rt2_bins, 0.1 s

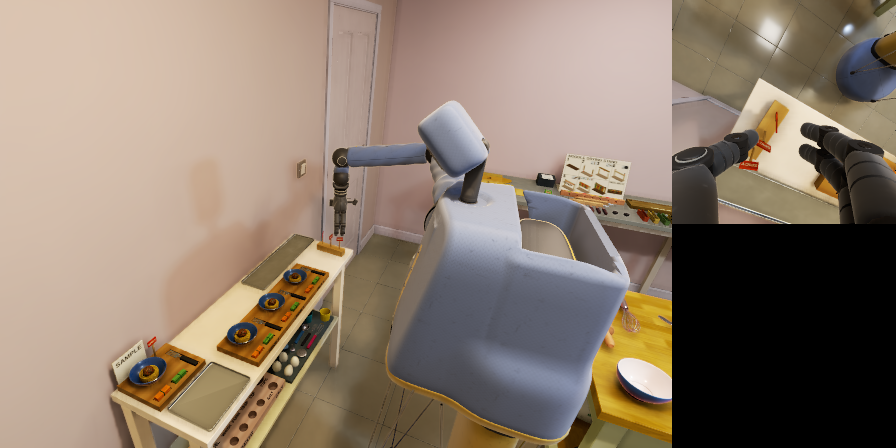R 595 -665 148, -4 7 -100, -41 91 8, 53, tips 0 -45 177, 15 31 179, -15 31 178. Base. Camera 75 838 994, 30 -84 -46, -93 -36 5

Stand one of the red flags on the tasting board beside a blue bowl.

0 128 127 123 128 128 128 203 128 131 128 128 125 128 128 126 128 128 128 128
